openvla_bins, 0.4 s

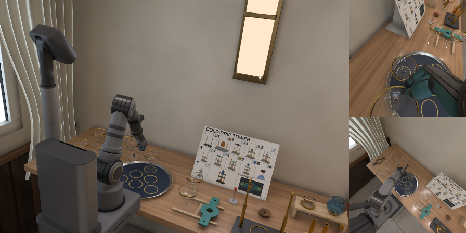R -195 167 1685, -32 48 82, 67 72 -17, 0, tips 12 33 105, 18 43 106, 3 46 105. Base. Camera 977, 8 -92 -39

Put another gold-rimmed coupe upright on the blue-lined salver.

137 161 88 130 128 131 0 128 128 128 128 128 128 128 128 128 128 128 128
